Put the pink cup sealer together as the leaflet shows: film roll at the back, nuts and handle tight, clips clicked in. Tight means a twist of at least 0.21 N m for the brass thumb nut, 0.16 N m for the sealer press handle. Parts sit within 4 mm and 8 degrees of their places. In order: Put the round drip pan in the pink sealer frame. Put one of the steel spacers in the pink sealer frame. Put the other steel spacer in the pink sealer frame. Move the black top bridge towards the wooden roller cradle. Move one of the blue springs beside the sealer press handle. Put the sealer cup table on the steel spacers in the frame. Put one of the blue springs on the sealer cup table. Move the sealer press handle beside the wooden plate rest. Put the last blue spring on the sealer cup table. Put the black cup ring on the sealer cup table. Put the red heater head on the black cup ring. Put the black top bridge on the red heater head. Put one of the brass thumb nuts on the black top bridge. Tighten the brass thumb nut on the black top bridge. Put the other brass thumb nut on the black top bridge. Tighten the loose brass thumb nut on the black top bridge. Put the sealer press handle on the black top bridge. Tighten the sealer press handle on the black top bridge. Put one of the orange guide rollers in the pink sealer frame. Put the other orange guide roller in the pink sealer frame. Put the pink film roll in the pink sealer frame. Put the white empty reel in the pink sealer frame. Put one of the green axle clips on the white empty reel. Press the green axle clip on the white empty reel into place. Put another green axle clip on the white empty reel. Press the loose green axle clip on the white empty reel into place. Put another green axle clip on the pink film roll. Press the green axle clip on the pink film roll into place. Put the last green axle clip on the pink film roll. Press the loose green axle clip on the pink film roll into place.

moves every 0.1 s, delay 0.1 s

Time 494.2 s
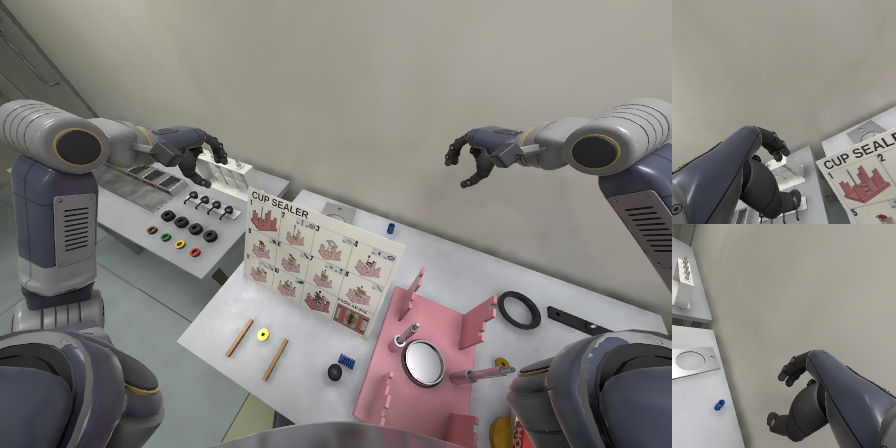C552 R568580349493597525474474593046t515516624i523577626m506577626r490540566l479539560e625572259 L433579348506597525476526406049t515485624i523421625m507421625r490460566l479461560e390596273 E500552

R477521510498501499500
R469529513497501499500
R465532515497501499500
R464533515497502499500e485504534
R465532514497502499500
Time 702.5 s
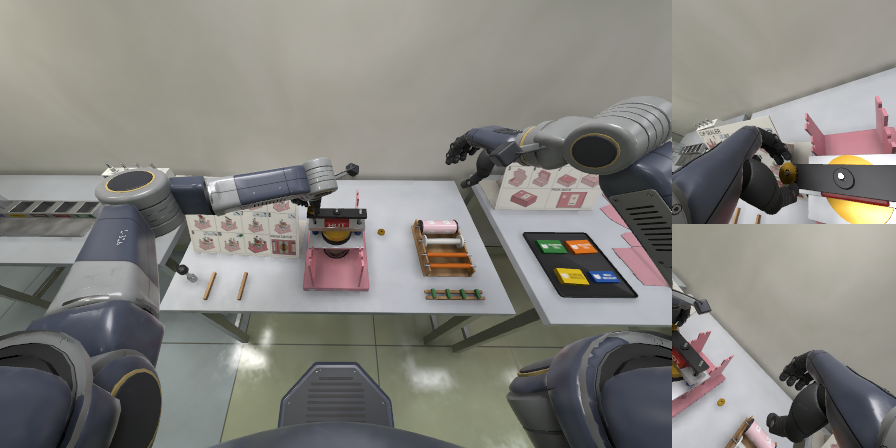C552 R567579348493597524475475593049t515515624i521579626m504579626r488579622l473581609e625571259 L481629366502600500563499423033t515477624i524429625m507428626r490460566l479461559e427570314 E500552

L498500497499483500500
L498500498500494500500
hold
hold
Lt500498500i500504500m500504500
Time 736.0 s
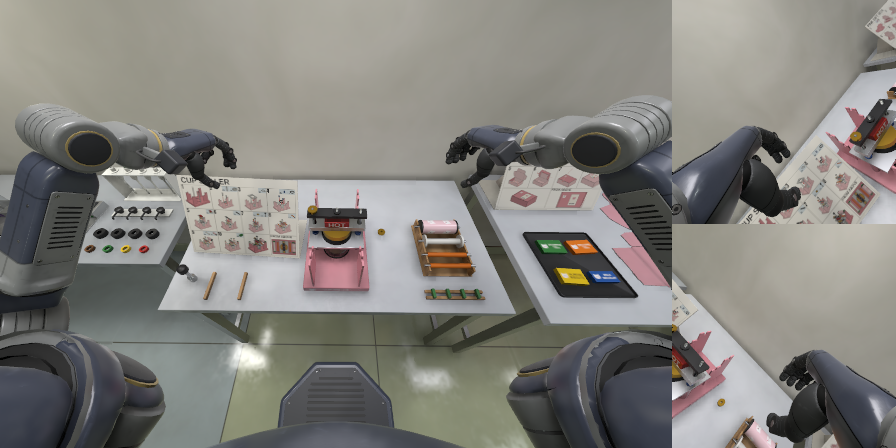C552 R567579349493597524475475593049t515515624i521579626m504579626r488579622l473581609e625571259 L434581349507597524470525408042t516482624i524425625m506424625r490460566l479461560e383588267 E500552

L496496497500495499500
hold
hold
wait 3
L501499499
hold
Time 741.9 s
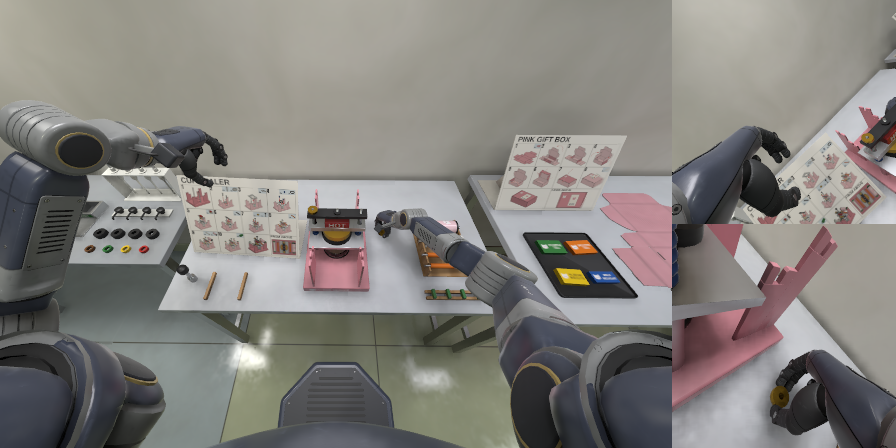C552 R548689387500600500466500594024t515527625i524565626m506565626r490540566l478539560e581605295 L433580348507597525476526407042t516482624i524425625m506424625r490460566l479461560e383587266 E500552

Rt501508497i499497498m500500498r500500497l501501498
Rt501509497i499494498m500498497
Rt501506498i499496499r500500497l501501497
Rt501508498i499493499m500495499r500500497
Rr500500497l500500498
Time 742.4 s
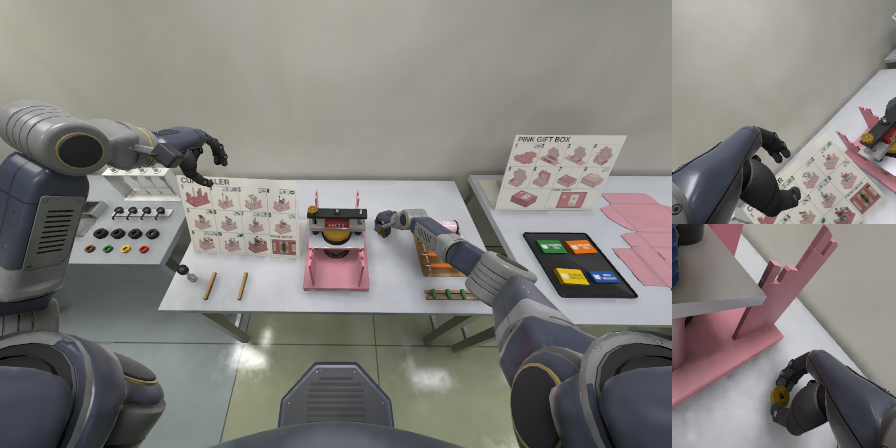C552 R548689386500600500466500594023t515528624i523566625m506566624r490540563l479540557e581605295 L433580348507597525476526407042t516482624i524425625m506424625r490460566l479461560e383587266 E500552

Rt501509498r500500497l500500498
Rr500500497l500500498
R500496499t501510498l500501498
R500482499r500501497l500501498
R500465499t501511497i499493498l500501498e520487500
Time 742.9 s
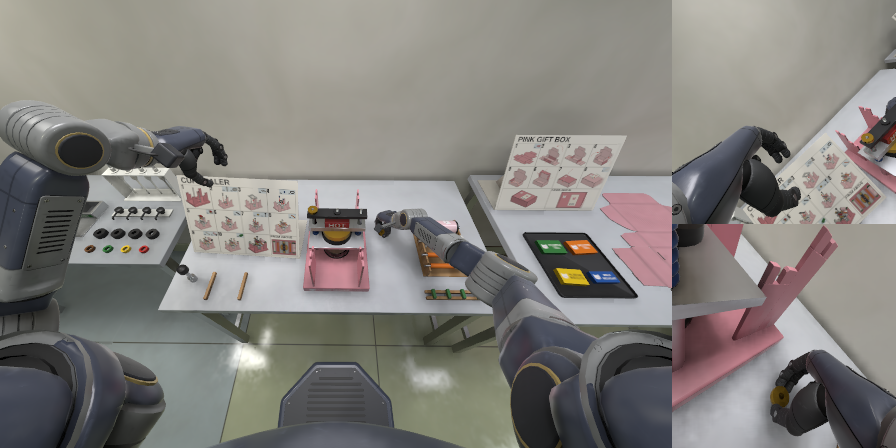C552 R548688386500600500466501594023t515528624i523565626m506565625r490540559l478540554e583604295 L433580348507597525476526407042t516482624i524425625m506424625r490460566l479461560e383587266 E500552

R501453499t501512497m500495498l500501498e524482500
R501448498t501513497i499492498m500494498r500501499e523480500
R500445498e520479501
R499446498499498500500r499501499e516479502
R497446498499494500500m500495498r499501499e513479502
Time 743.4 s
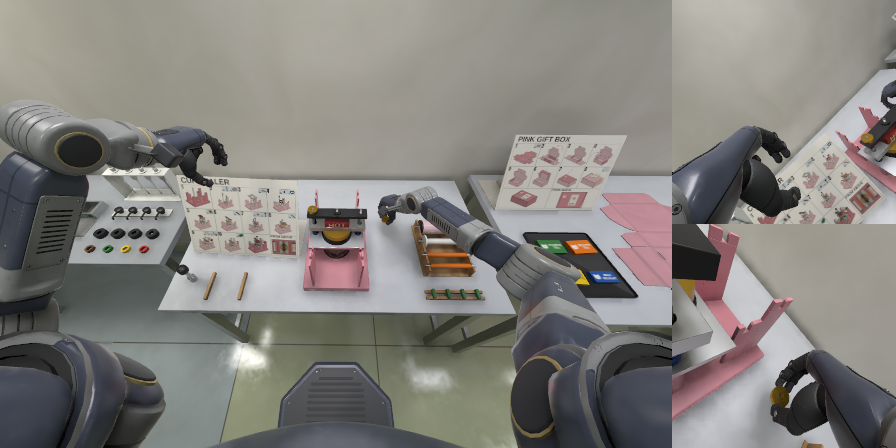C552 R548661386500600500466500594022t515528624i524565626m506565625r490542557l478542551e595593295 L433580348507597525476526407042t516482624i524425625m506424625r490460566l479461560e383587266 E500552

R495447496500490500500e511478504
R492450493500485500500
R489456491499480500500
R488467490500477501500
R488478490500475501500
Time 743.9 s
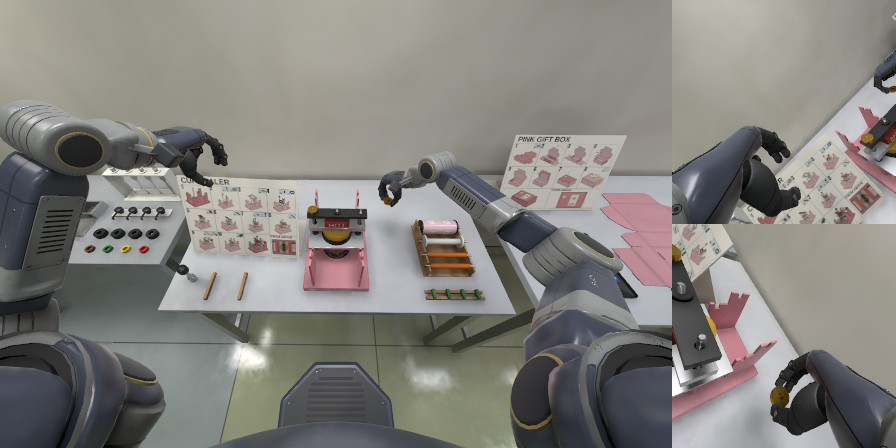C552 R543635384501600500442500582022t515528624i524565626m506565625r490542556l478542551e599584296 L433580348507597525476526407042t516482624i524425625m506424625r490460566l479461560e383587266 E500552

R488486490500475500500
R488489490500476500500e491494511
R488490490499476500500
R488490490499476500500
R487491489500476500500
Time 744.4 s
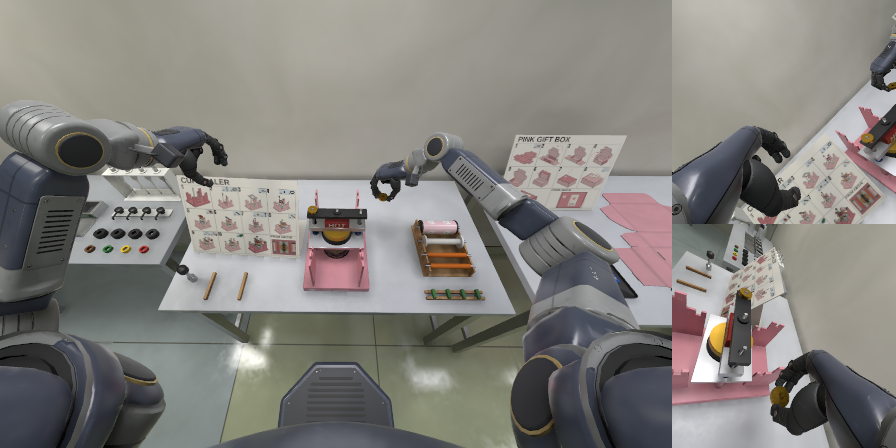C552 R537628378501600500412501547022t515528624i524565626m506565625r490542556l478542551e595582301 L433580348507597525476526407042t516482624i524425625m506424625r490460566l479461560e383587266 E500552

R488491489500476500500
R488490490500476500500
R488490490500476500500
R488491490500476500500e481489514
R488491489500476500500e480487515
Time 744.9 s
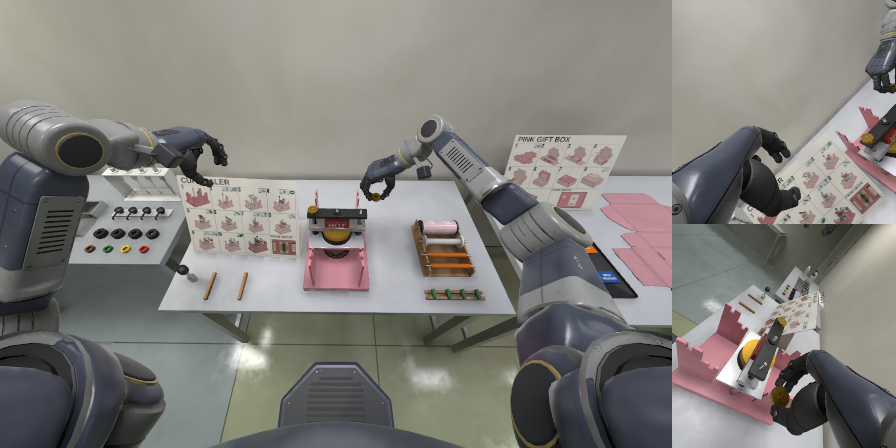C552 R530624373501600500400501503022t515528624i524565626m506565625r490542556l478542551e587578307 L433580348507597525476526407042t516482624i524425625m506424625r490460566l479461560e383587266 E500552

R489490489500476500500e478487515
R489490489500476500500
R488491490500476500500
R488492490499476500500
R489496490499477500500
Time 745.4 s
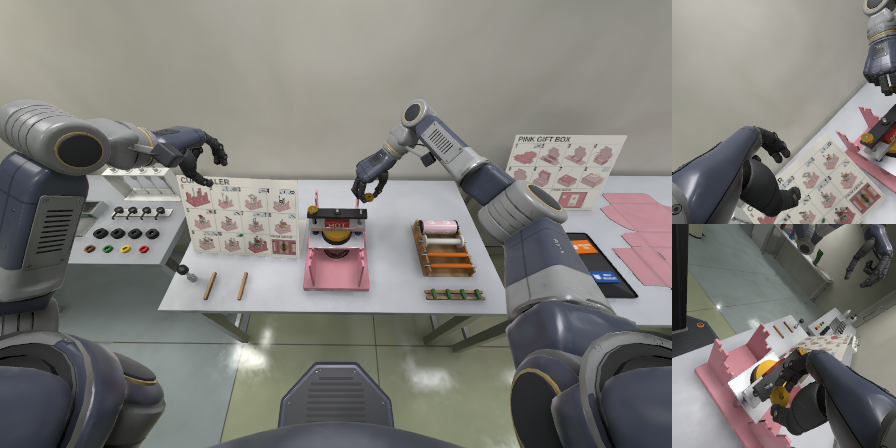C552 R523619368500600501409500458022t515528624i524565626m506565625r490542556l478542551e574572314 L433580348507597525476526407042t516482624i524425625m506424625r490460566l479461560e383587266 E500552

R490502490500480500500
R494510493500487499500
R499516496
R501512498500499500500
hold
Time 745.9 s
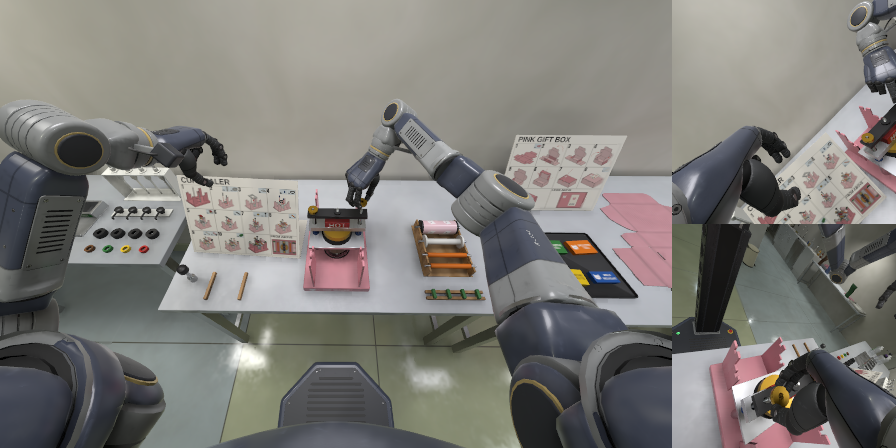C552 R520623365501600500423500436022t515528624i524565626m506565625r490542556l478542551e567573315 L433580348507597525476526407042t516482624i524425625m506424625r490460566l479461560e383587266 E500552

hold
hold
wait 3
R502500498
hold
hold
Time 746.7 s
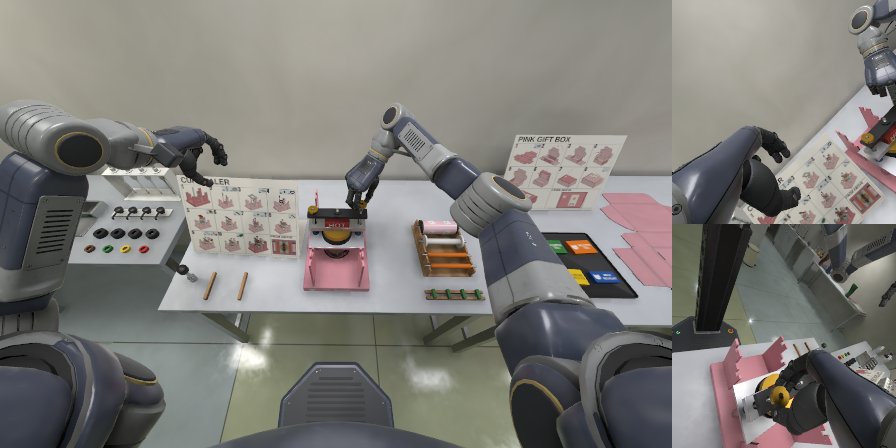C552 R520624365500600500423500436022t515528624i524565626m506565625r490542556l478542551e567573315 L433580348507597525476526407042t516482624i524425625m506424625r490460566l479461560e383587266 E500552

hold
R500500498
R499502498499500499500
R499504498498500498500
R500504498498500499500
R500505498
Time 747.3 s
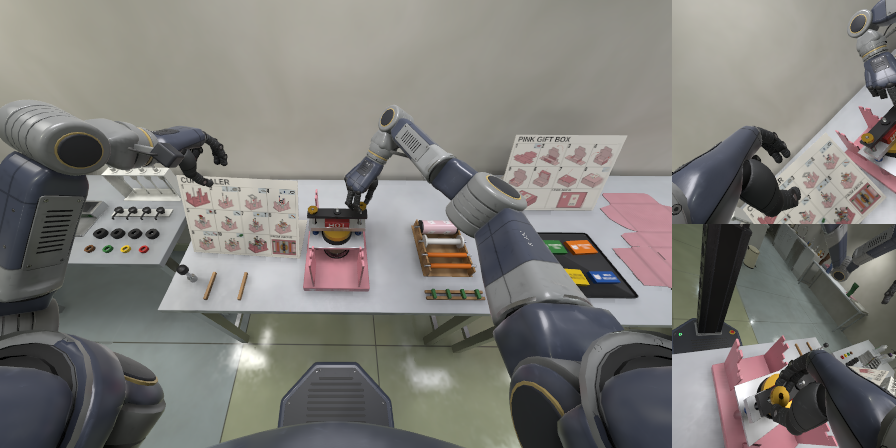C552 R519625365502600498423500436022t515528624i524565626m506565625r490542556l478542551e564573316 L433580348507597525476526407042t516482624i524425625m506424625r490460566l479461560e383587266 E500552

R501505498500500500500
R501505498
R500497498
hold
hold
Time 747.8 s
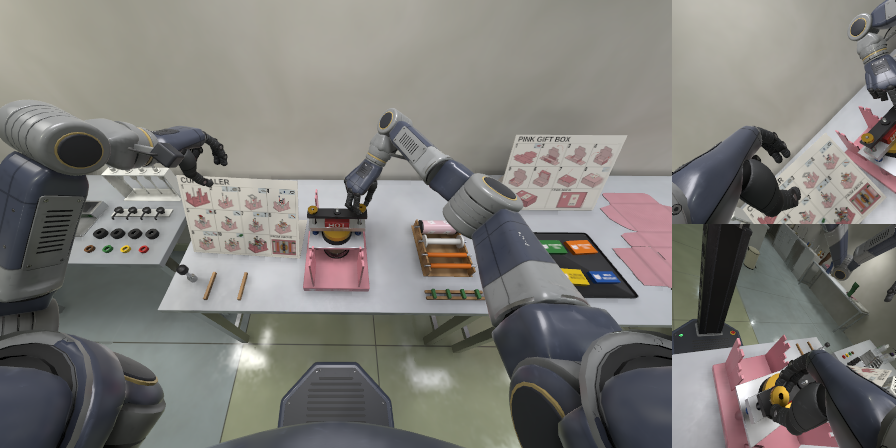C552 R519626365502600498423500436022t515528624i524565626m506565625r490542556l478542551e564573316 L433580348507597525476526407042t516482624i524425625m506424625r490460566l479461560e383587266 E500552

hold
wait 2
R500496499
R501493499
R501494498
hold
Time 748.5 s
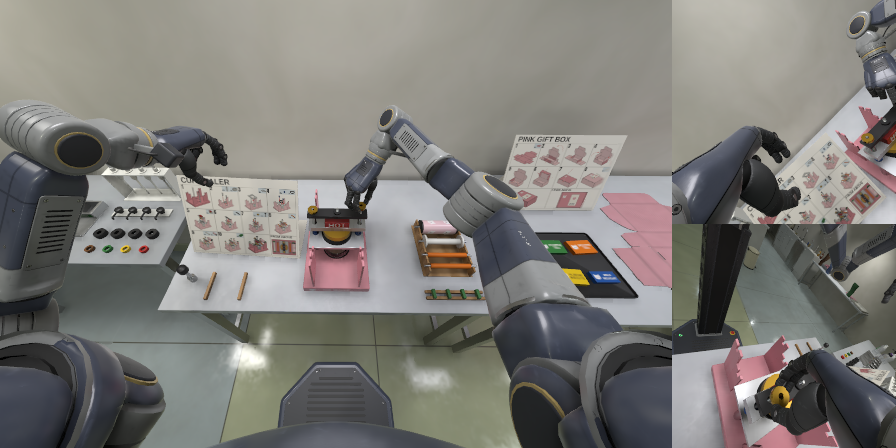C552 R519624365502600498423500436022t515528624i524565626m506565625r490542556l478542551e564573316 L433580348507597525476526407042t516482624i524425625m506424625r490460566l479461560e383587266 E500552

hold
hold
hold
Rt503513496i499492497r500501500
R501502498
R501504498499500500500
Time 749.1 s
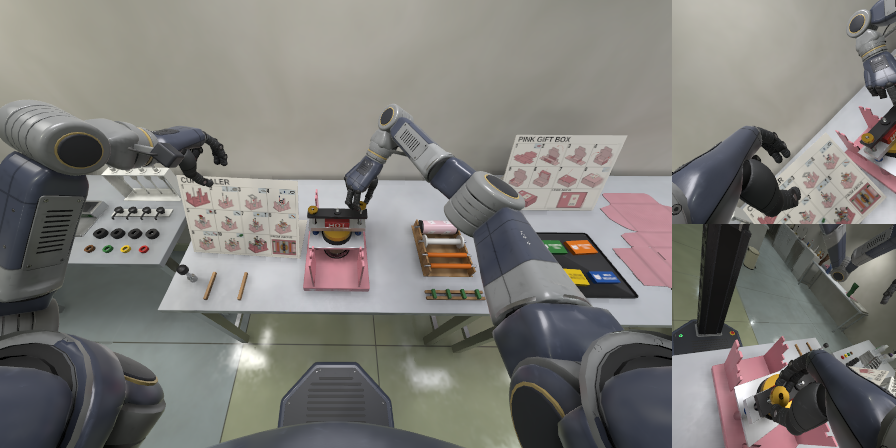C552 R519625365502600498423500436022t516528624i524565625m506565625r490543556l478542551e564573316 L433580348507597525476526407042t516482624i524425625m506424625r490460566l479461560e383587266 E500552

R501505498499500499500
R501504499499500499500
R501505499
R501505498t500513497
R501505498
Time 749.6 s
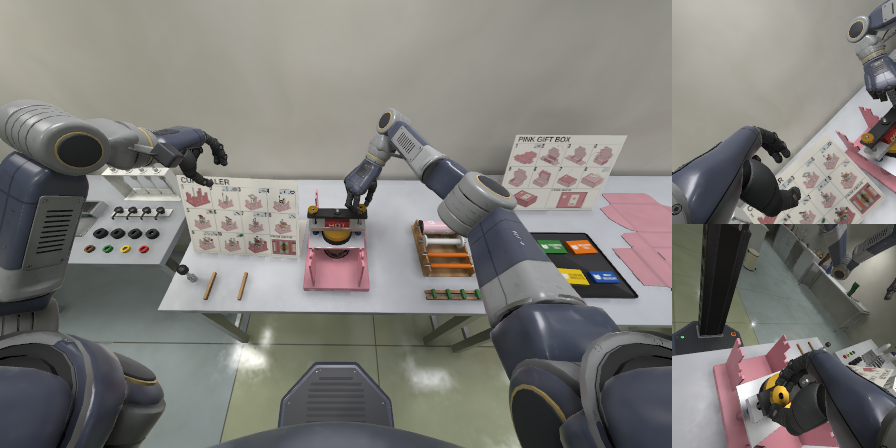C552 R519628365503600496423500436022t516528624i524565625m506565625r490543556l478542551e561573316 L433580348507597525476526407042t516482624i524425625m506424625r490460566l479461560e383587266 E500552

R501503498
hold
R501499498
hold
hold
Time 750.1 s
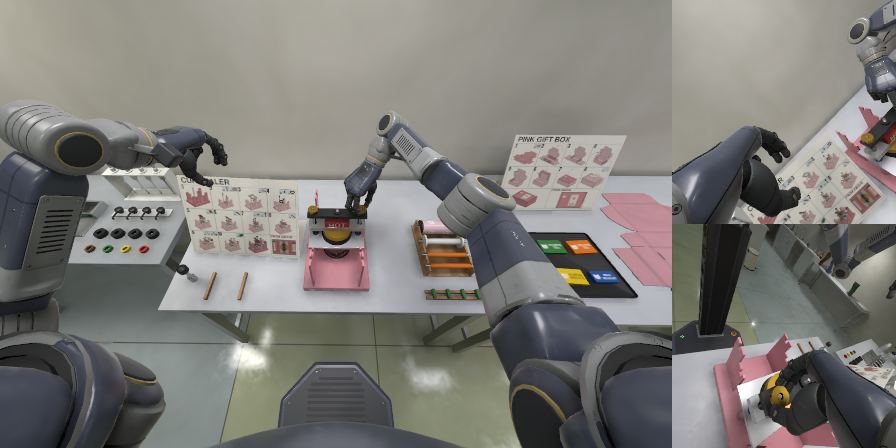C552 R519628365503600496423500436022t516528624i524565625m506564624r490543556l478542551e561574316 L433580348507597525476526407042t516482624i524425625m506424625r490460566l479461560e383587266 E500552

hold
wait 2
R501500499500514500500t501522493i498488496m500492497
R501500500500529500500t503531488i497483494m499487495
R502500500501540500500t503531487
R502500499501548501500t504532488i497481494m499487495e553524474
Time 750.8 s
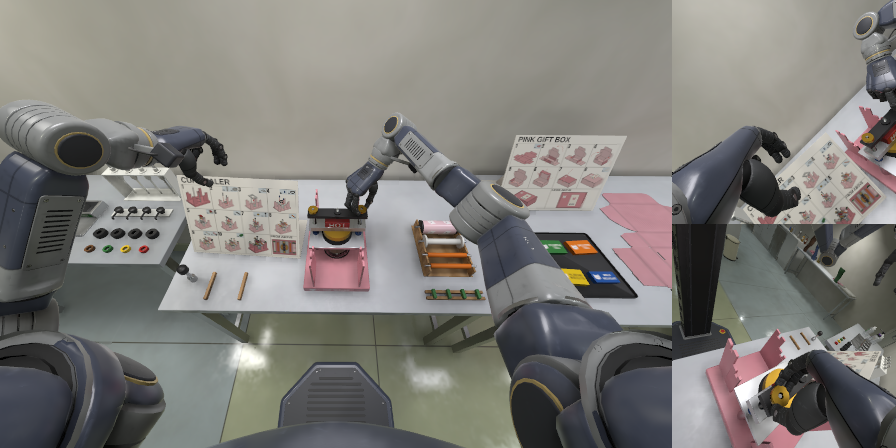C552 R520629365503600495408501461020t515529624i524565625m506563624r490543556l478542551e576581311 L433580348507597525476526407042t516482624i524425625m506424625r490460566l479461560e383587266 E500552

R502500499500552501500
R502500500500552501500
R501500500500549500500e530511475
R501500499500546500500e520509481
R501500499500545500500
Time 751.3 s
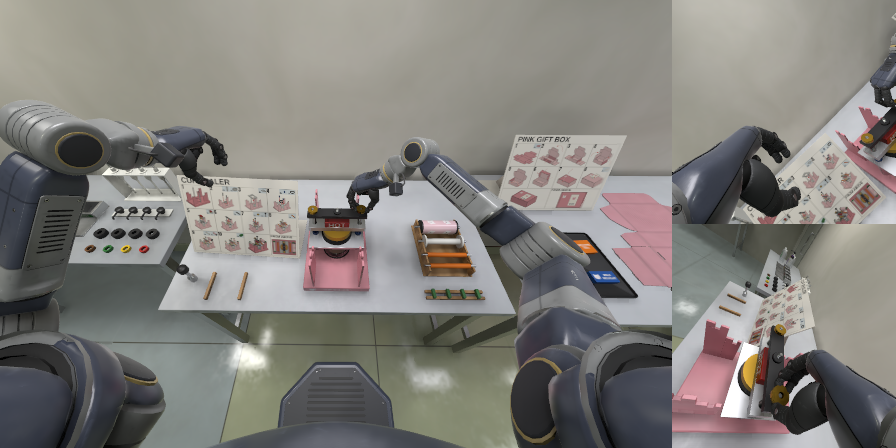C552 R520629366498600496414501551019t515530624i525564626m505564624r490543556l478542551e595589298 L433580348507597525476526407042t516482624i524425625m506424625r490460566l479461560e383587267 E500552

R502500499500544500500
R502500499500544500500
R502500499500546500500
R502500499500549500500
R502500499500551500500t504530487i495480492m500486494e469505518
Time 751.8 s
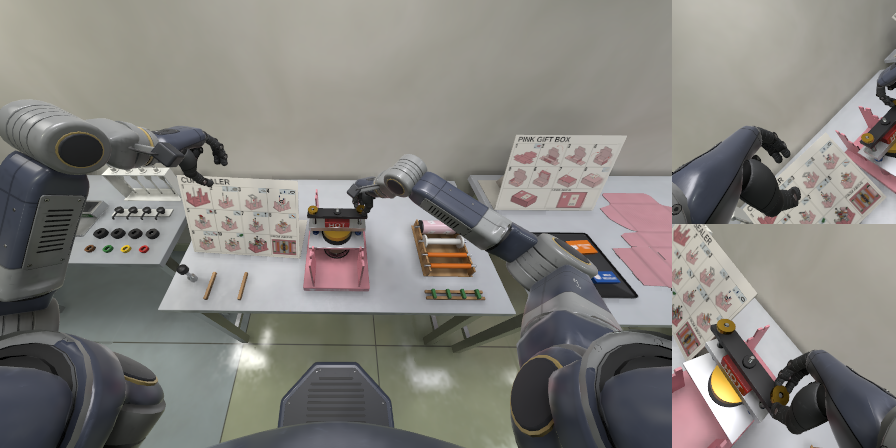C552 R520629365495600499481500598019t515530624i525564626m505564625r490543556l478542551e592593298 L433580348507597525476526407042t516482624i524425625m506424625r490460566l479461560e383587267 E500552

R502500499500553499500
R502500499500555499500e453499523
R502500498500555500500
R502500497500548499500
R501500497500537499500t504532487i498481493m500488495e464495511
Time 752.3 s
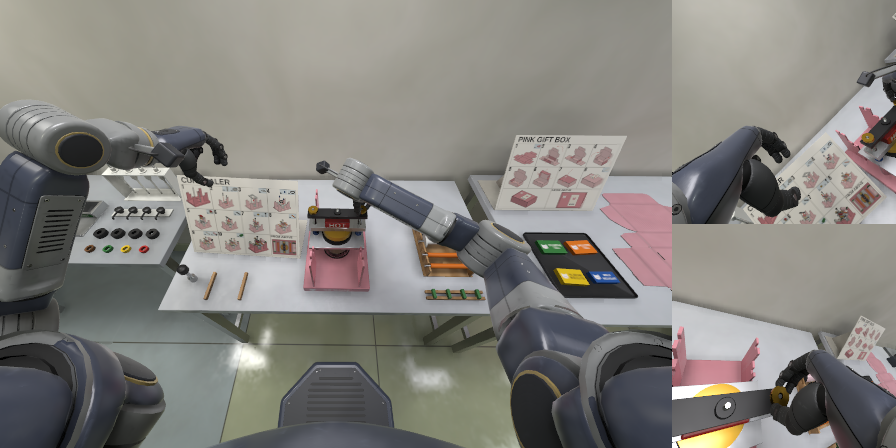C552 R520629365496600504572500569020t515528624i523564625m505562624r490543556l478542551e568594308 L433580348507597525476526406042t516482624i524425625m506424625r490460566l479461560e383587266 E500552

R501500497500522499500
R502500497500509500500
hold
hold
R501499498500500500500
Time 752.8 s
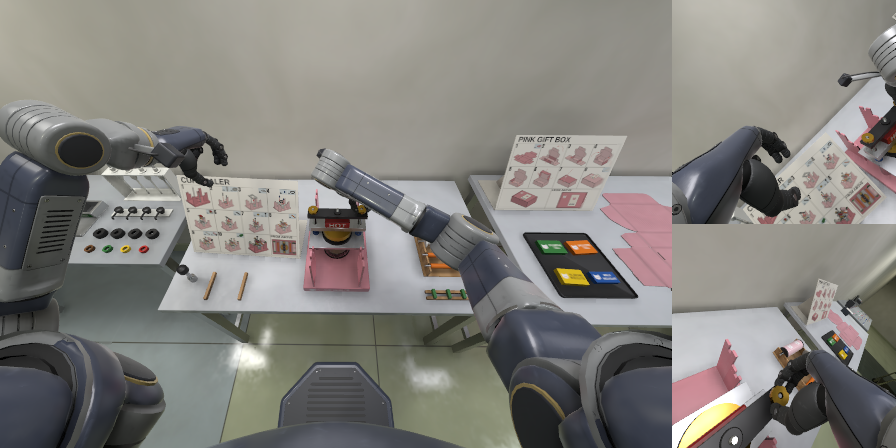C552 R520629365498600505589500546019t516529624i525564625m505563624r490543556l478542551e562592309 L433580348507597525476526407042t516482624i524425625m506424625r490460566l479461560e383587266 E500552

hold
hold
hold
R502499498500498500500t501526491i496484495m500490496
R502500498499497500500t500510497i498494498m500496498
R502500498499496501500t500499500i500501500m500501500
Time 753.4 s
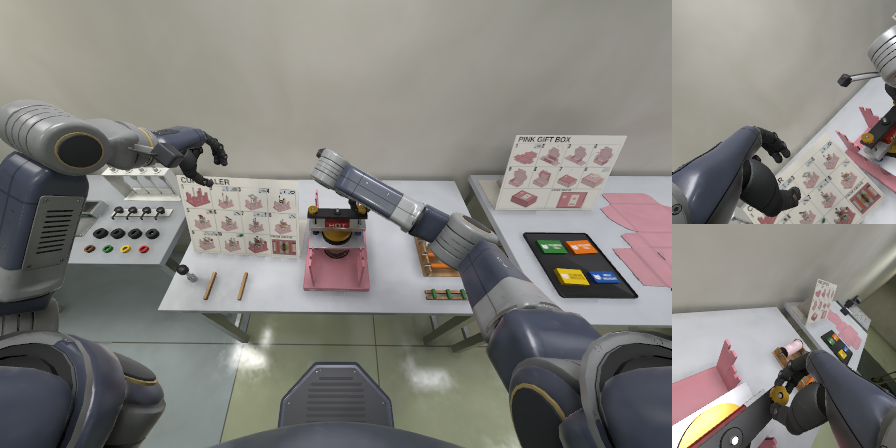C552 R520629365498600505589499546020t516529624i525564626m505563625r490543556l478542551e562592309 L433580348507597525476526407042t516482624i524425625m506424625r490460566l479461560e383587266 E500552

R502500498500493501500t500498500i501502500m500502500
R502500498500483500500t499497500i500502500m500503500
R502500499500473500500t499497500i500503500m500504500
R502500500500463500500t499496500i499505500m500506501r500500503l500500502e536501490
R501499500500455500500t499497500m501504501r500499504l500500503
